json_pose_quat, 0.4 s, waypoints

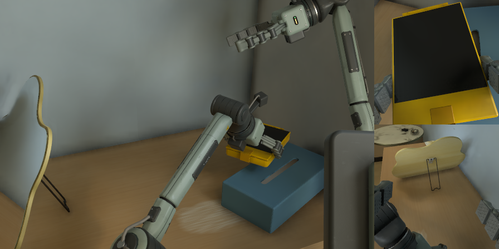R 698 -65 400, 25 89 -38, 91 -35 -21, 116. L 685 -146 128, 40 -58 -71, -82 -57 -1, 111. Camera -93 397 677, 81 -37 -46, -41 -91 1
{"right": {"position": [0.698, -0.065, 0.400], "rotation": [0.383, -0.716, -0.422, -0.403], "gripper": 0.116}, "left": {"position": [0.685, -0.146, 0.128], "rotation": [0.174, 0.818, -0.432, 0.337], "gripper": 0.111}}

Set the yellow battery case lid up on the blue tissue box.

{"left": {"position": [0.638, -0.172, 0.114], "rotation": [0.209, 0.774, -0.508, 0.316], "gripper": 0.102}}
